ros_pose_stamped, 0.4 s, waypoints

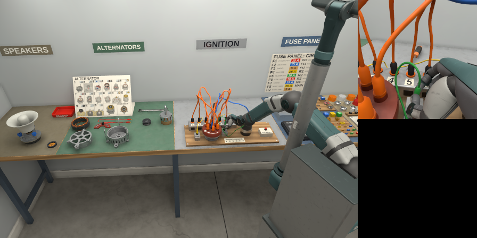R 16 746 934, -46 37 -81, 59 81 3, 0, tips 18 35 106, 19 56 108, 7 45 63. Base. Camera -721 -309 1895, 30 76 -58, 92 -39 -2
pose: {position: {x: 0.0163, y: 0.7462, z: 0.9342}, orientation: {x: -0.291, y: -0.906, z: -0.111, w: 0.288}}
gripper: {position: 0.0000}
thumb: {thumb_x: 0.0178, thumb_y: 0.0354, thumb_z: 0.1063}
index: {index_x: 0.0186, index_y: 0.0557, index_z: 0.1081}
middle: {middle_x: 0.0066, middle_y: 0.0446, middle_z: 0.0631}
base: {forward: 0.0000, left: 0.0000, turn_left: 0.000}

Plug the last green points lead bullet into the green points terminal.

pose: {position: {x: 0.0172, y: 0.7448, z: 0.9285}, orientation: {x: -0.291, y: -0.906, z: -0.111, w: 0.288}}
gripper: {position: 0.0001}
thumb: {thumb_x: 0.0198, thumb_y: 0.0524, thumb_z: 0.0955}
index: {index_x: 0.0225, index_y: 0.0388, index_z: 0.0952}
middle: {middle_x: 0.0066, middle_y: 0.0447, middle_z: 0.0631}
